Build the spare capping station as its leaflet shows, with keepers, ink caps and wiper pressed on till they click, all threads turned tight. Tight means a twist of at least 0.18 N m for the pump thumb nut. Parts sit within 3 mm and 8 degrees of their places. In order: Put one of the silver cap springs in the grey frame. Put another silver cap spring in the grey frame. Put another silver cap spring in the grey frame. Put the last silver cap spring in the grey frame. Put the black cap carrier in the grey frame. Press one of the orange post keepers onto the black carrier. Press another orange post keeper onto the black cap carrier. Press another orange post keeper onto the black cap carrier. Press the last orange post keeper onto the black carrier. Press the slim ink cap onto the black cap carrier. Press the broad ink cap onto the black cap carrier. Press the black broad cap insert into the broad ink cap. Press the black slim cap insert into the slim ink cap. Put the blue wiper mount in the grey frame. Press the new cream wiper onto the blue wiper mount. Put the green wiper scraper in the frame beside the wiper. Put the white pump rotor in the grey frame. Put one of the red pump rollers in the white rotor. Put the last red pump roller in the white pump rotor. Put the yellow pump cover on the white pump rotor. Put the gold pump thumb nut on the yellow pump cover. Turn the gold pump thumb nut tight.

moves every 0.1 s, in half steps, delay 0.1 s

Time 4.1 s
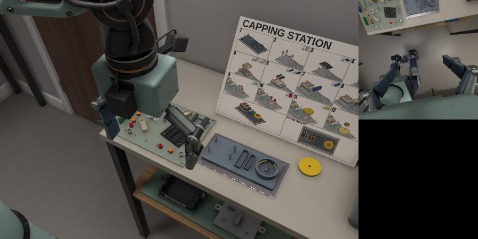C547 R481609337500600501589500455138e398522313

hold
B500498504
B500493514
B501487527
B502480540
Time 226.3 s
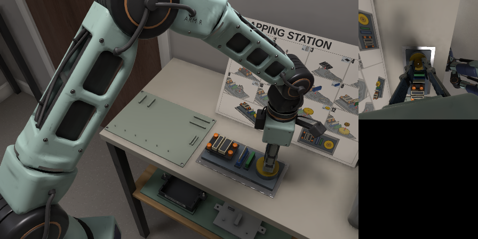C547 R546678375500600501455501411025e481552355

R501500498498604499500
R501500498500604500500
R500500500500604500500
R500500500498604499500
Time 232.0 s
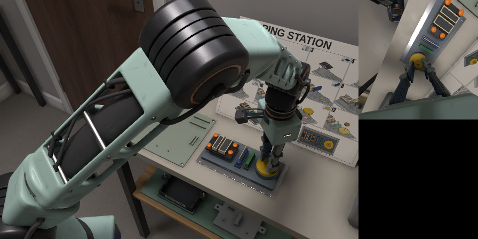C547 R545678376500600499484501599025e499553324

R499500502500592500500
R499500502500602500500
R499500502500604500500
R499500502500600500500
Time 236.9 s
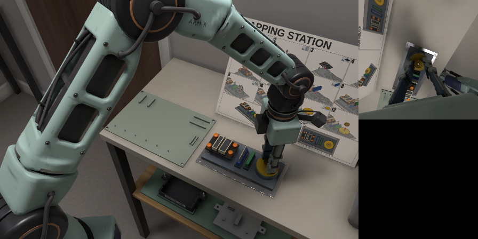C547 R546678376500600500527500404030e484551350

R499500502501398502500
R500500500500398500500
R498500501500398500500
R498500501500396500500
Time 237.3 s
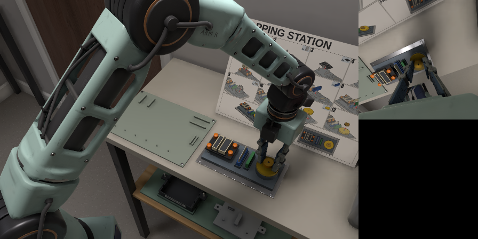C547 R546678376499600500587501450030e489550343

R500502500500396500500
R500500500502398501500
R500500500501398502500
R500500500500396500500
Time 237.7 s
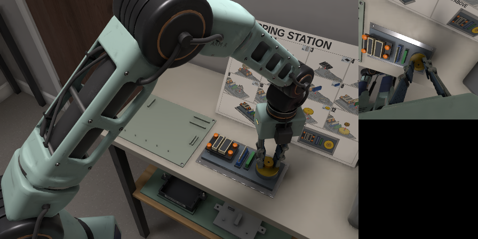C547 R546678376498600500596501526030e492551337

R498500501500396500500
R498500499500396500500
R501500498500396500500
R501502498502398501500
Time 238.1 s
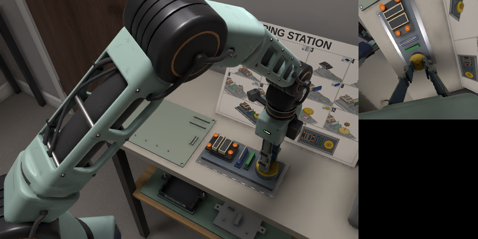C547 R545678376499600499549501587030e496552331

R500500500502396501500
R501500498500398500500
R500500500500422500500e516508473
R498500499500462500500
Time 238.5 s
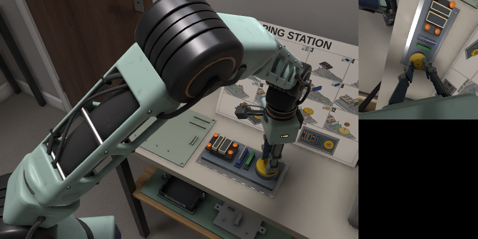C547 R545678376500600499480501598030e499553325

hold
R500500500
R500500500500502500486
hold
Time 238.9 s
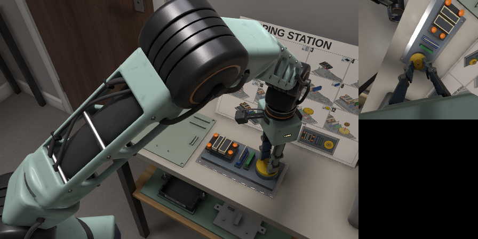C547 R545678376500600499476501597030e500553324

hold
hold
hold
hold
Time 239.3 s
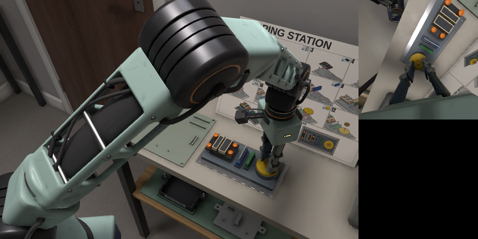C547 R545678376500600499476501597025e499553324

R500500500500522500500
R499502502500564500500
R499502502500592500500
R499502502500600500500
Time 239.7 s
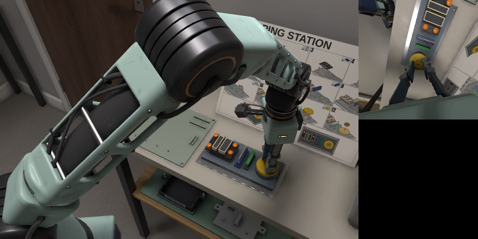C547 R545678376500600499518501598025e498552328

R499502502500600500500
R499502502500600500500
R499502502500602500500
R499502502500602500500
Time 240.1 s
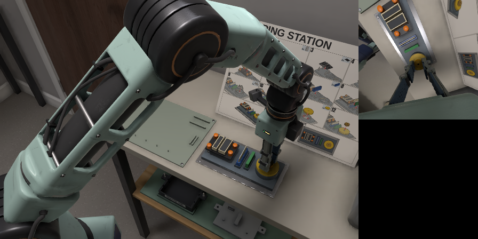C547 R545678376499600500581501559025e494551334

R499502502500602500500
R499502502498598499500
R501502502498600499500
R501502502500602500500
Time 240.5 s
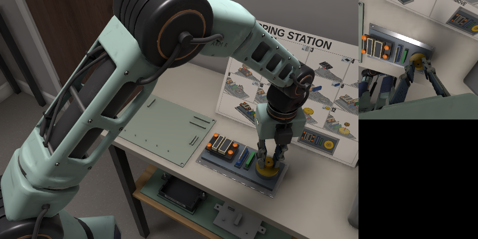C547 R546678376499600500599501486025e490550340

R501502502500602500500
R501502502500600500500
R502502501500602500500
R502500501498600499500
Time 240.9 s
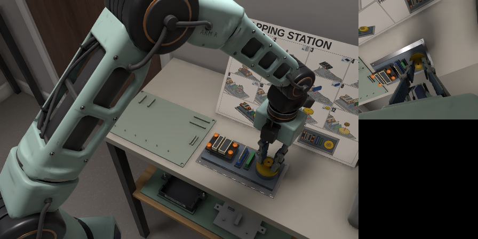C547 R546678376499600501561502421025e487550346

R502500501498602499500
R502500501499600498500
R502500501499600498500
R502502501498600499500
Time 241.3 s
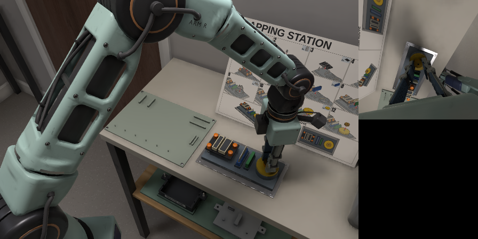C547 R546678375500600501488501401025e483551352

R502502501498600499500
R501502498499598498500
R501502498499602498500
R500502500500602500500
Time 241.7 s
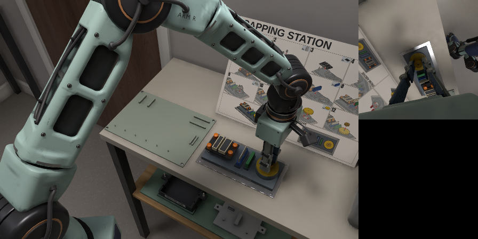C547 R546678375500600500422501437025e479553359

R502502501500578500500
R502502501498538499500
hold
R502500501501500498500
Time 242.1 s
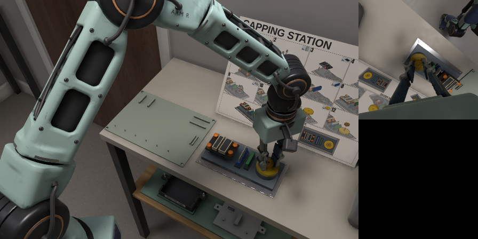C547 R546678375500600500405500468024e477555363

hold
hold
R502500501500522500500
R500500500500546500500
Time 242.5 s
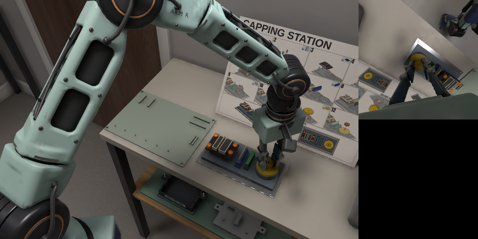C547 R546679375500600500403500476024e477556363

R500500500500554500500e493504509
R499500502501554498490
R501500502501534498500
hold
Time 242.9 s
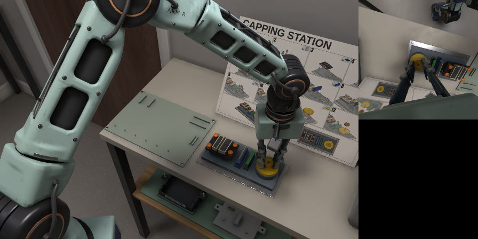C547 R546679375501600500400501509023e475557365

R502500501500504500500
hold
hold
hold
R500500500500518500500
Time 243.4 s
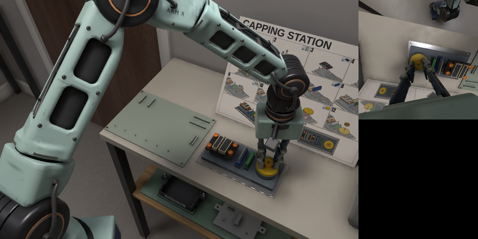C547 R546679375501600500401501511023e475557366

R500500500500532500500
R500500500500524500500
hold
hold
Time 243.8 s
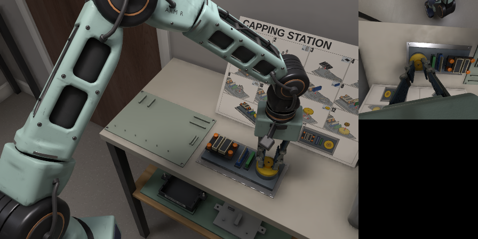C547 R546679375500600500403501525023e474557367

R500500500500504500511
hold
hold
hold
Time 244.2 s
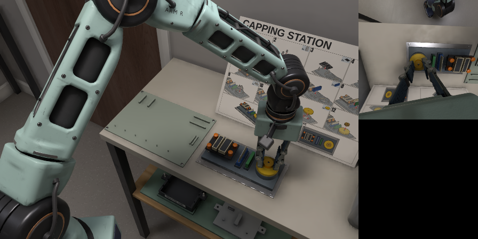C547 R546678375501600500403501526034e474558367

hold
hold
R500482500
R500462500
R498434499
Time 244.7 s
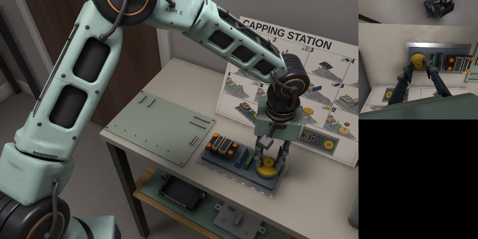C547 R546676375500600500404501526034e473556366

R493416496
R478414488
R466426482
R456456479
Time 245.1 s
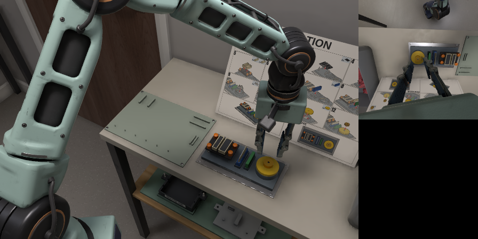C547 R542658374501600500404501526034e464545360

R452484478
R462500481
R475502487
R488500492
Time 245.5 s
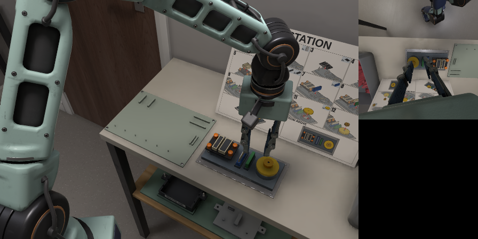C547 R533655369501600500404501526034e458540356

R496500499
hold
hold
R500500500502500501500
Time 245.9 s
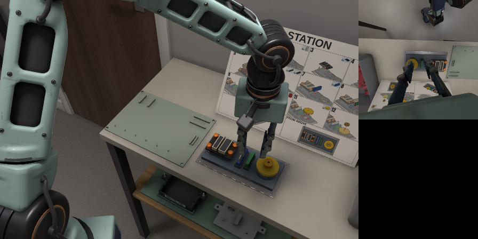C547 R533655369501600500404501526034e458540356

hold
hold
hold
hold
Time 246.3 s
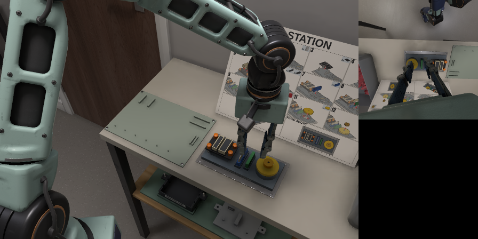C547 R533655369500600501404500526034e458539356

hold
hold
hold
hold
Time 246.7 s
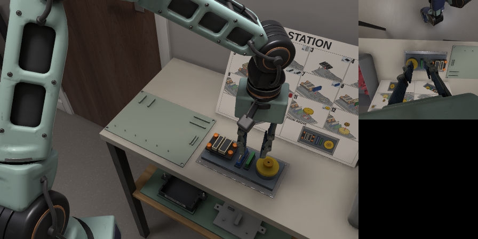C547 R533655369500600501404500526034e458539356

hold
hold
hold
hold
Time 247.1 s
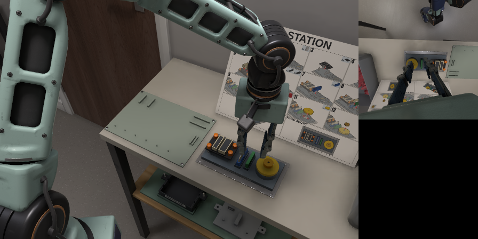C547 R533655369500600501404500526034e458539356

done
